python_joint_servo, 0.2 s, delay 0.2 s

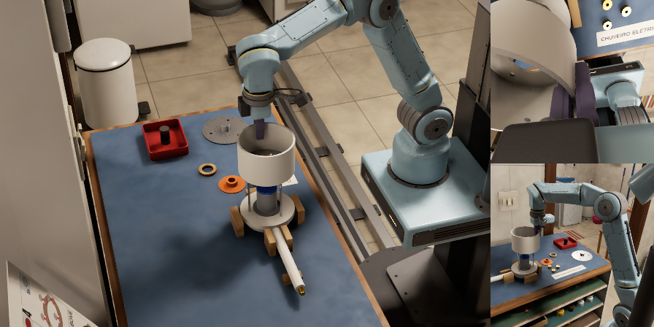R joints -3 21 21 79 -37 97 -5, 541 150 1099, 0 0 -100, -2 -100 0, 4. Torso joints 428. Camera 911 1550 2172, -18 -76 -62, -97 26 -3
arm.servo_j([-0.053, 0.370, 0.362, 1.381, -0.644, 1.690, -0.081])
arm.gripper.move(0.004)
torso.move(0.428)

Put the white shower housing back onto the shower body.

arm.servo_j([-0.067, 0.383, 0.365, 1.371, -0.643, 1.684, -0.064])
arm.gripper.move(0.000)
